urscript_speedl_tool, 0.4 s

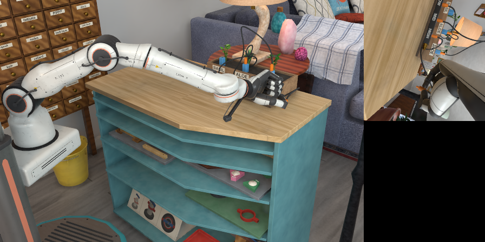R 361 651 1291, 92 39 -9, 10 0 99, 0, tips 23 52 154, 27 78 158, 9 64 89, -14 62 79, -32 60 72. Camera 738, -2 48 88, 100 5 0

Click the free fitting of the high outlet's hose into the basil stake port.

speedl(in_tool([-0.005, 0.006, 0.011, 0.00, -0.03, 0.00]), a=5)
rq_move(255)
set_thumb([0.001, -0.011, 0.008])
set_index([-0.001, 0.008, 0.008])
set_middle([0.000, 0.003, -0.003])
set_ring([0.000, 0.000, 0.000])
set_little([0.000, 0.000, 0.000])
